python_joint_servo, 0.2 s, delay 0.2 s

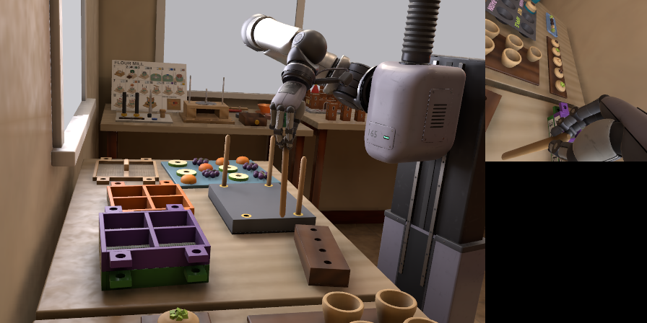R joints 119 36 81 125 -99 -62 62, 410 56 222, 2 1 -100, 82 57 2, 4, tips 13 32 104, 20 46 105, 5 49 105, -8 35 48. Torso joints 792. Base. Camera 933 831 420, -47 -85 -25, -88 47 7
arm.servo_j([2.074, 0.626, 1.407, 2.177, -1.736, -1.077, 1.074])
arm.gripper.move(0.004)
arm.move_thumb(0.013, 0.032, 0.104)
arm.move_index(0.020, 0.046, 0.105)
arm.move_middle(0.005, 0.049, 0.105)
arm.move_ring(-0.008, 0.035, 0.048)
torso.move(0.792)
base.move(0.000, 0.000, 0.000)

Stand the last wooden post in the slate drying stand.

arm.servo_j([2.066, 1.006, 1.359, 2.277, -1.679, -1.043, 0.763])
arm.gripper.move(0.000)
arm.move_thumb(0.014, 0.041, 0.101)
arm.move_index(0.019, 0.041, 0.103)
arm.move_middle(0.005, 0.044, 0.103)
arm.move_ring(-0.008, 0.036, 0.047)
